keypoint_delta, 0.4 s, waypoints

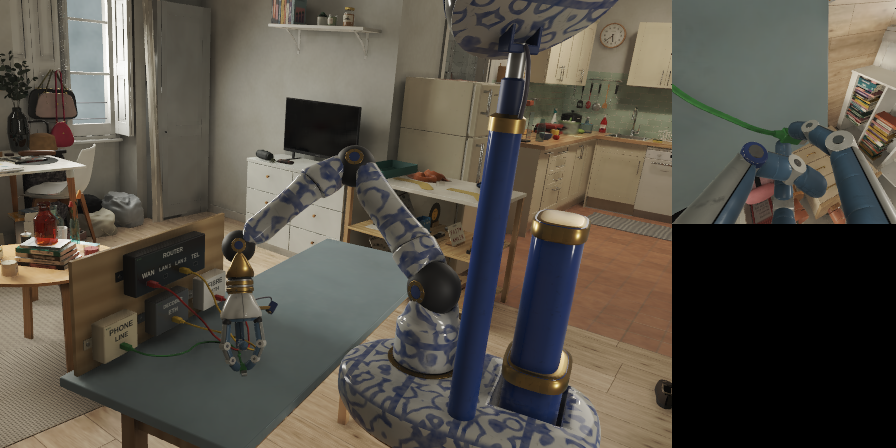R -152 635 1090, 13 90 -41, 26 -43 -86, 22, tips 0 28 101, 11 8 147, -13 7 148. Base. Camera 710, 2 27 96, 100 -8 0

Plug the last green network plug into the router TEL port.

R519419521470493484441506508t500500501i484499493m516499493 B500500500
